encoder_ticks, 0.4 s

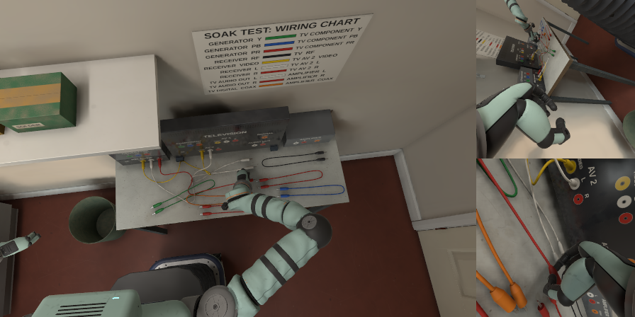R joints 82 81 -104 120 47 -71 93, 475 -360 30, -2 -41 -91, 99 9 -7, 2, tips 15 28 90, 15 48 92, 5 37 54. L joints 27 128 -61 129 11 23 20, 346 401 125, 39 12 -91, -30 95 0, 8, tips 15 -24 91, 15 -54 92, 6 -36 62. Torso joints 200. Base. Camera 228 -286 1218, 28 -3 -96, -12 -99 0
2976,2966,860,3411,2584,1244,3111,2,15,28,90,15,48,92,5,37,54,2351,3501,1354,3515,2174,2306,2278,8,15,-24,91,15,-54,92,6,-36,62,200,0,0,2048

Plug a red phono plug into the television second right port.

2977,2990,867,3421,2534,1323,3048,0,15,31,89,15,45,90,5,38,54,2351,3501,1353,3516,2174,2306,2277,9,15,-25,91,15,-53,92,6,-36,62,200,0,0,2048
